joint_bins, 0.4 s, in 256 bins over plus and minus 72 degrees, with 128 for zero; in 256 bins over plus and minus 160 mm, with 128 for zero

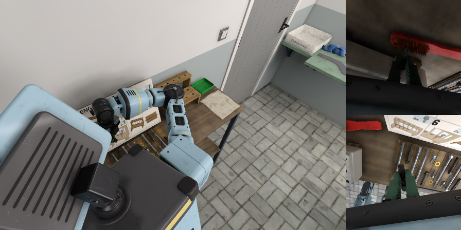R joints 105 48 -80 121 93 -98 54, 400 -200 195, 0 0 -100, 31 -95 0, 10. L joints 97 15 -91 75 98 -91 67, 468 48 68, -32 -4 -95, 11 -99 1, 10. Torso joints 474. Base. Camera -121 34 1002, 39 -52 -76, -75 -66 7

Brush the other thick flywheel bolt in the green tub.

128 128 128 128 128 128 128 0 126 126 125 128 127 133 129 0 129 128 128 128
